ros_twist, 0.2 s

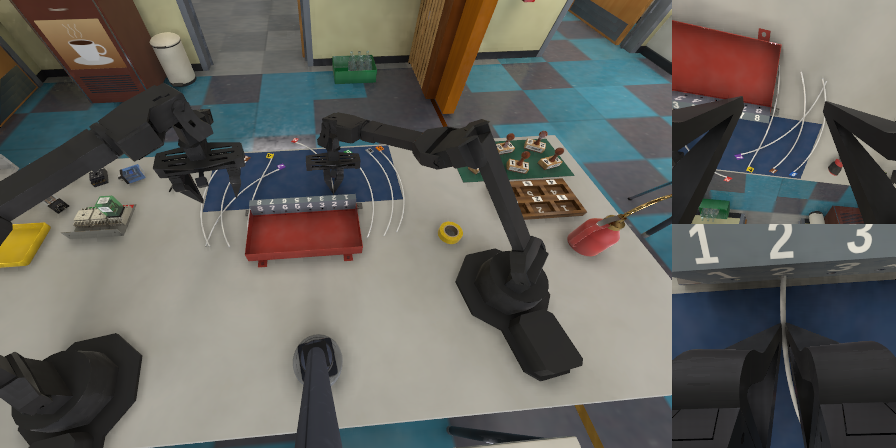R 452 -136 24, -20 4 -98, 15 99 1, 2. L 328 137 213, -2 1 -100, 2 100 1, 66. Camera -91 -16 654, 55 -13 -83, -23 -97 0

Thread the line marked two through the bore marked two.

right_twist: {linear: {x: -0.006, y: 0.002, z: 0.002}, angular: {x: 0.00, y: 0.00, z: 0.00}}
right_gripper: {position: 0.000}
left_twist: {linear: {x: 0.000, y: 0.000, z: 0.000}, angular: {x: 0.00, y: 0.00, z: 0.00}}
left_gripper: {position: 0.066}
